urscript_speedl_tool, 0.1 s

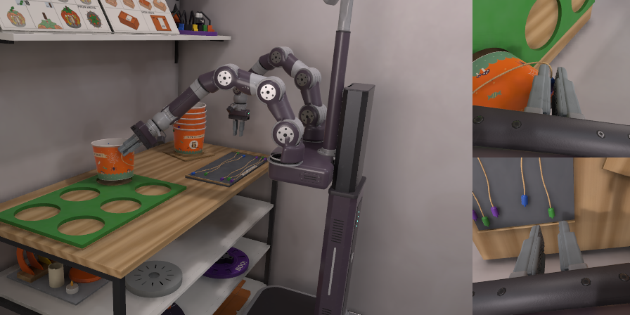R 38 508 2113, 0 100 0, -93 0 37, 22. L -396 466 1559, -74 58 -35, -47 -81 -36, 10. Base. Camera 628, 2 29 96, 100 -6 0

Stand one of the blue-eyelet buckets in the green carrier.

speedl(in_tool([0.000, 0.000, 0.000, 0.00, 0.00, 0.00]), a=5) # right
rq_move(196) # right
speedl(in_tool([-0.006, -0.033, 0.025, 0.00, 0.00, 0.00]), a=5) # left
rq_move(255) # left
set_base([0.000, 0.000, 0.00])
